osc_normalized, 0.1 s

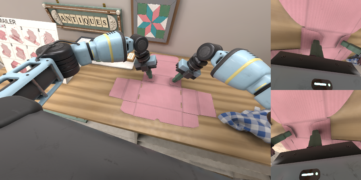R 631 -71 22, -2 38 -92, 9 -92 -38, 0. L 617 70 22, 4 -37 -93, 8 -93 37, 0. Base. Head 18 54. Camera 187 22 467, 56 18 -81, 31 -95 0

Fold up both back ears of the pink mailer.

[0.005, -0.034, 0.065, -0.024, -0.006, 0.000, 0.99, 0.003, 0.020, 0.070, 0.035, 0.004, -0.001, 0.99, 0.000, 0.000, 0.000, 0.000, 0.000]
